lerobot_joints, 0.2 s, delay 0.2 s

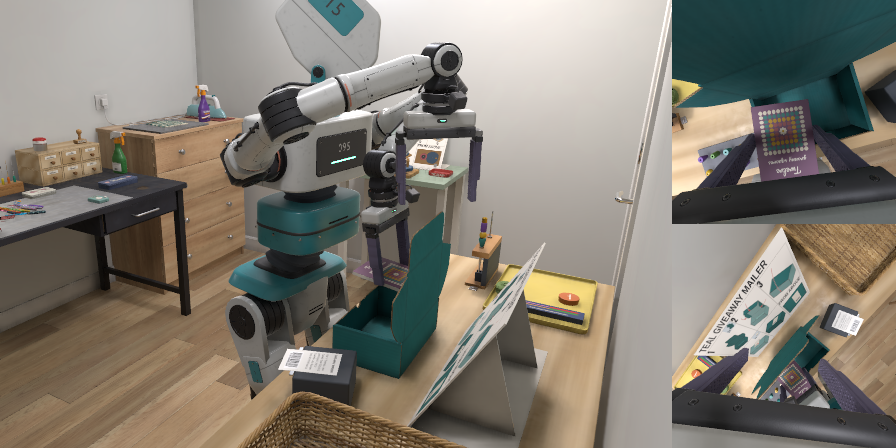R joints 120 27 -91 80 -66 104 -75, 480 -133 391, 4 3 -100, -75 -65 -5, 128. L joints 122 -5 -114 106 110 -65 100, 334 -45 161, 13 9 -99, 0 -100 -9, 103. Torso joints 385. Base. Camera 973 -1104 691, -58 75 -32, 79 61 2
{"right_j1.pos": 120.1, "right_j2.pos": 27.5, "right_j3.pos": -90.6, "right_j4.pos": 79.9, "right_j5.pos": -66.2, "right_j6.pos": 104.5, "right_j7.pos": -75.0, "right_grip.pos": 100, "left_j1.pos": 121.9, "left_j2.pos": -5.3, "left_j3.pos": -113.8, "left_j4.pos": 106.3, "left_j5.pos": 110.2, "left_j6.pos": -64.7, "left_j7.pos": 100.2, "left_grip.pos": 81, "t1.pos": 385.4, "forward.pos": 0.0, "left.pos": 0.0, "turn_left.pos": 0.0}

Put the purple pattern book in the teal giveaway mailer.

{"right_j1.pos": 120.1, "right_j2.pos": 27.5, "right_j3.pos": -90.6, "right_j4.pos": 79.9, "right_j5.pos": -66.2, "right_j6.pos": 104.4, "right_j7.pos": -75.1, "right_grip.pos": 100, "left_j1.pos": 111.3, "left_j2.pos": -9.8, "left_j3.pos": -122.0, "left_j4.pos": 99.4, "left_j5.pos": 97.7, "left_j6.pos": -56.5, "left_j7.pos": 113.1, "left_grip.pos": 74, "t1.pos": 385.4, "forward.pos": 0.1, "left.pos": 0.0, "turn_left.pos": 0.0}
